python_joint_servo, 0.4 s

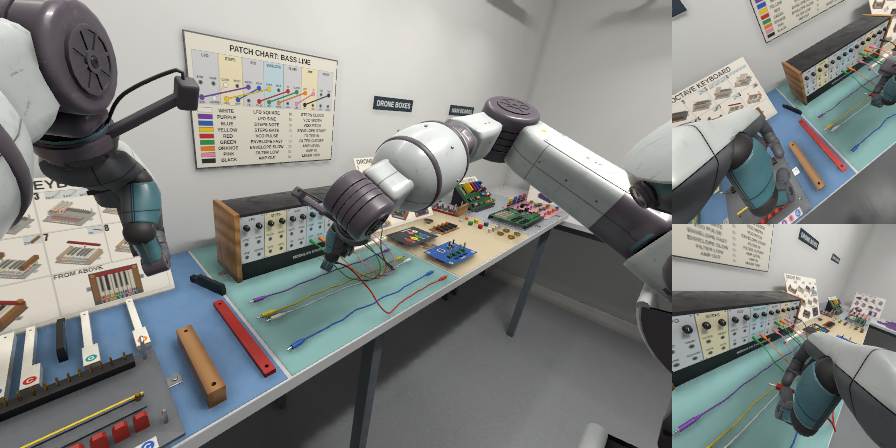R joints 151 15 -105 115 78 -107 164, 677 46 120, 34 7 -94, 43 -90 9, 0, tips 24 46 133, 28 69 136, 9 56 78. L joints 147 77 -83 111 101 -87 31, 627 383 237, -23 -13 -96, -96 17 21, 8, tips 24 -38 133, 26 -79 135, 9 -55 93. Torso joints 280. Base. Camera 226 441 450, 70 -62 -36, -64 -76 7
right.servo_j([2.642, 0.261, -1.832, 2.005, 1.367, -1.873, 2.856])
right.gripper.move(0.000)
right.move_thumb(0.024, 0.046, 0.133)
right.move_index(0.028, 0.069, 0.136)
right.move_middle(0.009, 0.056, 0.078)
left.servo_j([2.561, 1.348, -1.449, 1.943, 1.756, -1.518, 0.543])
left.gripper.move(0.008)
left.move_thumb(0.024, -0.038, 0.133)
left.move_index(0.026, -0.079, 0.135)
left.move_middle(0.009, -0.055, 0.093)
torso.move(0.280)
base.move(0.000, 0.000, 0.000)

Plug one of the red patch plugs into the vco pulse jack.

right.servo_j([2.611, 0.180, -2.024, 1.717, 1.400, -1.904, 2.910])
right.move_thumb(0.025, 0.057, 0.128)
right.move_index(0.029, 0.058, 0.130)
left.servo_j([2.560, 1.347, -1.450, 1.942, 1.755, -1.518, 0.543])
